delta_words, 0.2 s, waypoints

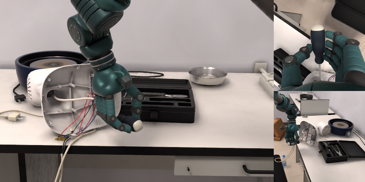R -16 413 972, 37 93 0, -81 32 -49, 24, tips 0 -24 145, 35 18 146, 12 19 146, -12 18 146, -35 16 146. Camera 510, 1 33 94, 100 -2 0

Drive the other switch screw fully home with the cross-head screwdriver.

R right 1 near 2 close 15t500528489i500488496m500487496r500489496l500490497
